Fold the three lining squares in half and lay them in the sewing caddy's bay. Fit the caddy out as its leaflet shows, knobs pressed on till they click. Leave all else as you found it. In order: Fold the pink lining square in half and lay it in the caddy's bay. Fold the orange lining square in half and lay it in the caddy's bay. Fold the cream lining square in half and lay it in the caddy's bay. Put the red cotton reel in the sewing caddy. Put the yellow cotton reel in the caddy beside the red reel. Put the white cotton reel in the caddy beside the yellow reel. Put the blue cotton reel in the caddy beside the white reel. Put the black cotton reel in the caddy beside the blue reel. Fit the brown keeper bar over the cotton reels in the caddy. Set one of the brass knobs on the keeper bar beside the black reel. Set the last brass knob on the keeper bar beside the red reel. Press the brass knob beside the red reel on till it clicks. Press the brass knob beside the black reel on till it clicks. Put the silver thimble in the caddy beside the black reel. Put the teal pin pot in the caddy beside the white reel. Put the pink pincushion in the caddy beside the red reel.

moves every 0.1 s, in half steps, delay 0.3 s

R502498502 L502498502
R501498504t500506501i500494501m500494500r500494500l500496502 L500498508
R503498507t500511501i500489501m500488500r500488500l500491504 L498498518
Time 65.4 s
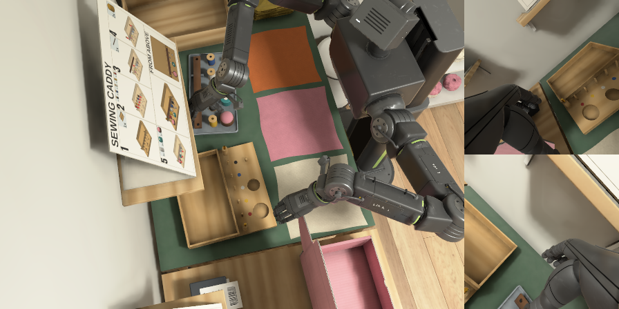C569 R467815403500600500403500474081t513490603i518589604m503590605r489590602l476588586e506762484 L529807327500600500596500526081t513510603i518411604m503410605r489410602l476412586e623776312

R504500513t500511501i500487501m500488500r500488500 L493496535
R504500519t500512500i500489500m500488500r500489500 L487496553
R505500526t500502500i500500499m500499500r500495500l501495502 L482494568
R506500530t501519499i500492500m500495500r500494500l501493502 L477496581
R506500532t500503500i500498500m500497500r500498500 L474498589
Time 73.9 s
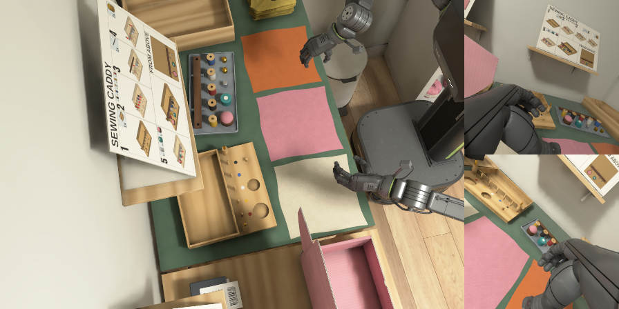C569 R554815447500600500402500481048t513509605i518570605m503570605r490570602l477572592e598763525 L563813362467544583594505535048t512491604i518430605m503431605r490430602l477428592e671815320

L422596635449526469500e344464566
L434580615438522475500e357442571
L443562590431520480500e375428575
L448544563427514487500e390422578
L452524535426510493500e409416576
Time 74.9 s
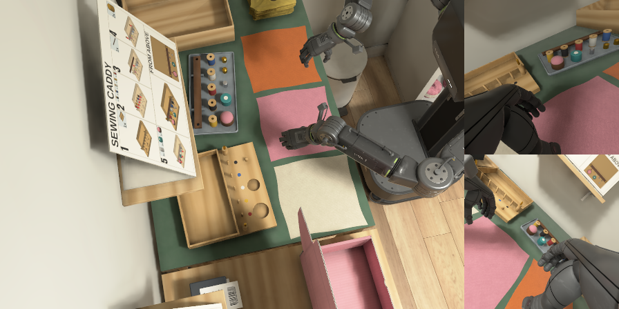C569 R553815448500600500402500481048t513509605i518570605m503570605r490570602l477572592e598762525 L535844397505595530598490515048t512491604i518430605m503431605r490430602l477428592e620796347

L481476482468498506500e485462534
L488482487479498504500
hold
hold
hold
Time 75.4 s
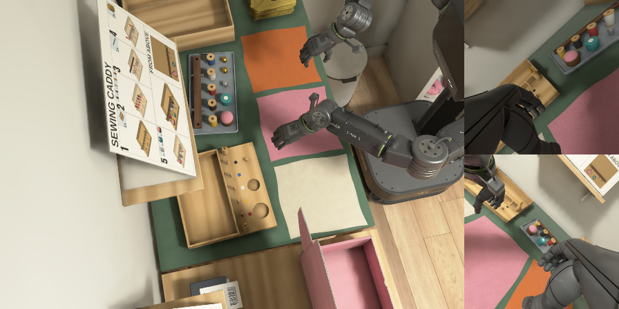C569 R554815448500600500402500481048t513509605i518570605m503570605r490570602l477572592e598762525 L529840392501600502598499518048t512491604i518430605m503431605r490430602l477428592e616786355

hold
R492504498 L500502500
R479510494 L498506500
R462520488 L496512499500500502500
R446528483 L494518499
R433540480 L492524498
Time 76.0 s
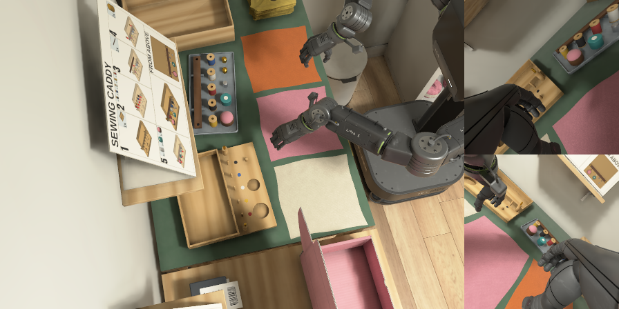C569 R553816447500600500402500481048t513509605i518570605m503570605r490570602l477572592e598763524 L529839392501600500598499518048t512491604i518430605m503431605r490430602l477428592e615786356

R423550476 L490528498
R421560478 L490532498
R425564479 L492534498
R431568480500502502500 L494534499
R436572481 L496532499
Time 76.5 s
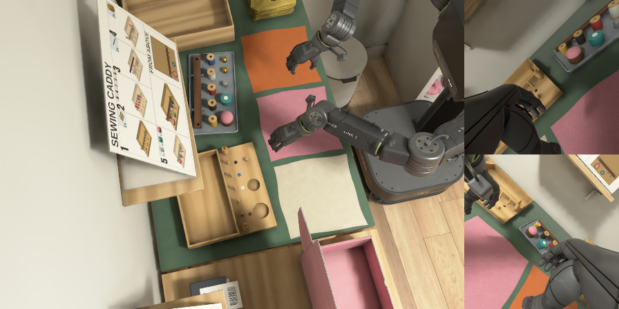C569 R540823444501600500402501481048t513509605i518570605m503570605r490570602l477572592e592769517 L526844392500600500598500518048t512491604i518430605m503431605r490430602l477428592e614789357

R444576483 L498532500
R450578486 L500532500
R458582487 L502534500
R463584491 L502534500
R471582492 L502530500
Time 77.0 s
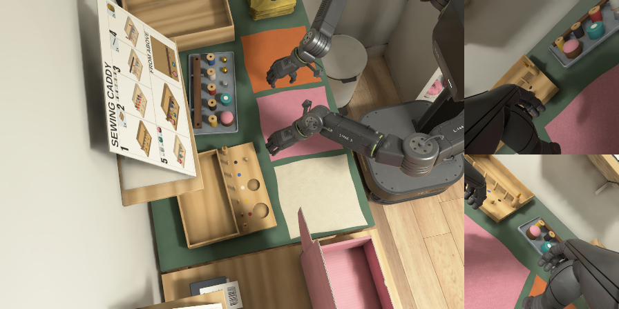C569 R526838440501600501402501482048t513509605i518570605m503570605r490570602l477572592e587780507 L525851391500600500598500518048t512491604i518430605m503431605r490430602l477428592e613793358

R477576493 L502528500
R487562495 L502522500
R492546498 L502514500
R498528500
R500512500 L504502501e496498507
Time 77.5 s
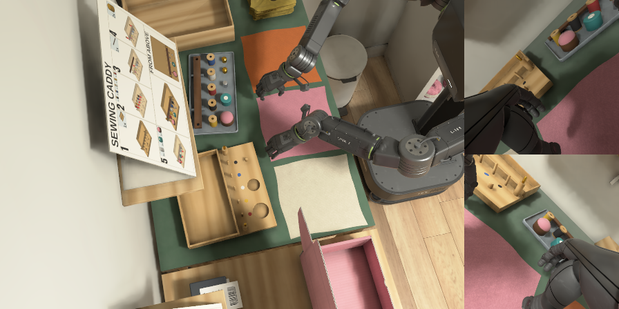C569 R518855438501600501402501481048t513509605i518570605m503570605r490570602l477572592e584790501 L525858391500600500598500518048t512491604i518430605m503431605r490430602l477428592e613797359

hold
hold
L502498500
hold
R502502500 L502502500
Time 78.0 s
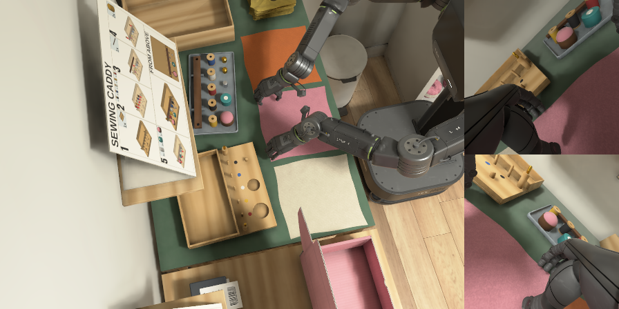C569 R517860437500600500402500482048t513509605i518570605m503570605r490570602l477572592e584792500 L525860391500600500598500518048t512491604i518430605m503431605r490430602l477428592e612797359

R502508500 L502508500
R502514500 L502514500
R502516500 L502518500
R504516501 L502516500
R504512503 L504514501
R504510503 L504510501
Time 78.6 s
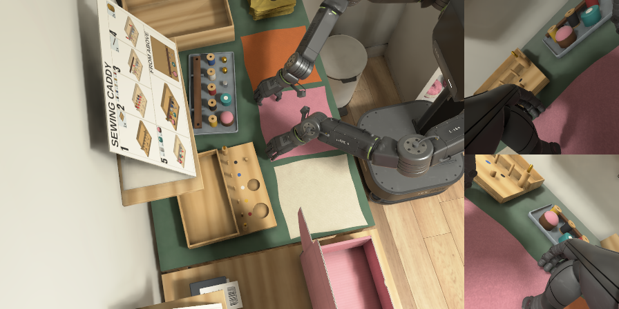C569 R517862437500600500402500482048t513509605i518570605m503570605r490570602l477572592e584794500 L525861391500600500598500518048t512491604i518430605m503431605r490430602l477428592e612798360

hold
Rm500499500 L502508500
L502506500i500501500m500500501
R502506500
Ri500499500m500498500
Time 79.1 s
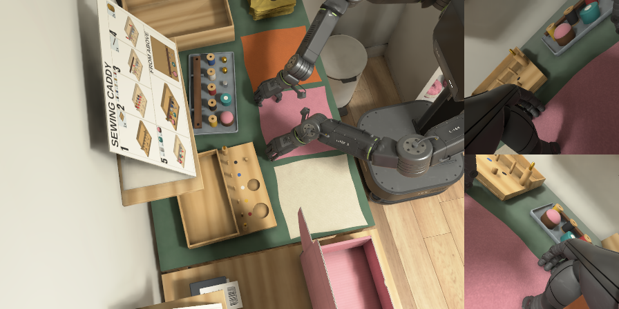C569 R517863437500600500402500481049t513509605i518570605m503571605r490570602l477572592e584794499 L525863391499600500598501518048t512491604i518429605m503430605r490430602l477428592e612799360

Lt501501501i500501500
Rt500499500 Lm500499501
R502506502 Li500501500
Lt501501500
Rm500498501 L502506500
hold
Lt501502500
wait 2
Rt500506500i500497500m500498500r500495500l500495500 Lt501496500i500502500m500501500r500504500l500504500
Rt501519497i500490499m500495499r500494500l500494500 Lt501484498i500509499m500505499r500507500l500507500
Rt502531492i500484497m500491498 Lt502473494i500514498m500508498
Rt502530491i500484497m500490498r500495500l500496500 Lt502471493i500514498m500509499r500505500l500504500
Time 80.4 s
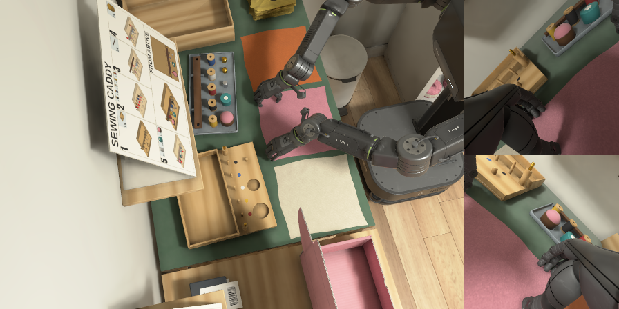C569 R517863437499600500402499481048t513509605i518569605m503570605r490570602l477571592e584794499 L525863391499600500598501518047t512491605i518431605m504431605r490430602l477429592e612799360

R502504500t501516495m500491499r500493500l500493500 Lt502480495i500511498m500508499r500506500l500506500
Rt500499502i500494500r500492500l500492500 Lt500497500i500507499m500506500r500508500l500508500
Rt499493504i500498501m500498501l500495500 Lt500504502i500503500r500506500l500506500
Rt499487505i500504501m500502501r500501500l500501500 Lt499512504i500497501m500499501r499500500l500499500
R504504503t499482505i500508502m500506502r500506500l500506500 Lt499517504i500492502m500495502r500494500l500494500
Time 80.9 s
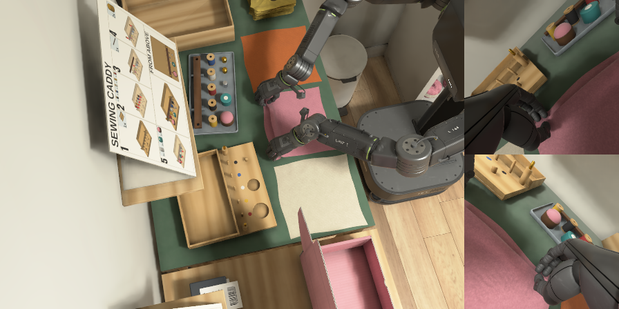C569 R517863437500600500402500481004t514539598i518553603m504558603r490559602l477560592e584794499 L524863391499600500598501518007t514463599i518446603m504442604r490441602l477439592e612799360

Rt499482503i500510501m500506501r500507500l500507500 Lt499517503i500490501m500494501r500493500l500493500
Ri500510502m500506502 Lt499513502i500490502m500493502
Rt499490501i500509501m500505501 Lt499510501i500491501m500494501
Rt499492501i500508501m500505501 Lt499509501m500495501r500499500
Rt500494501 Li500494501
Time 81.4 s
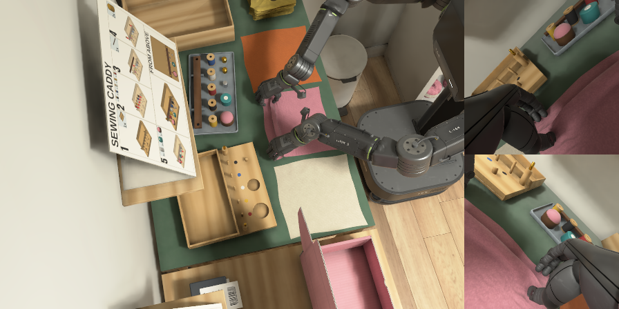C569 R518863437500600500402500481029t513519604i518560605m504562605r490564602l477565592e584794499 L525863391499600500598501518029t513480604i518439605m504438605r489437602l477435592e612799360

Rt500497501i500504501m499501501r500498500l500498500 Lt500503501i500498501m499499501r500502500l500501500
Rt500507499i500498500m500499500r500495500l500496500 Lt500492499i500503500m500501500r500505500l500504500
Rt501519496i500490498m500495499r500494500l500494500 Lt502479495i500510498m500506499l500505500
Rt503529491i500485496m500492498 Lt503468490i500517496m500509498
Rt504536484i499478494m500488497r500497500l500497500 Lt504464483i500523493m500512496r500503500l500503500
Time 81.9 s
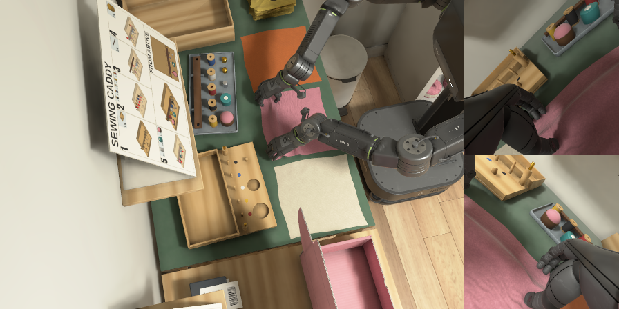C569 R517863437500600500402500481037t512515605i517564606m503564605r490562602l477564592e584794499 L525863391499600500598501518037t512485605i517435606m503436606r489438602l477436592e612799360

Rt503524488i499482495m500490498r500496500l500496500 Lt502479490i500517495m500510497r500504500l500504500
Rt501511495i500490497m500492499r500496500l500495500 Lt500495499i500507498m500506499r500506500l500506500
Rt501503500i500491498m500497500r500495500l500495500 L504502501t498525509i500491503m500495503r500499500l500499500
Rt500498502i500493499m500499501r500495500l500495500 L502504500t498522508i499492503m500495503r500499500l500499500
Rt499495504i500495500r500495500l500496500 Lt498520507i499491504
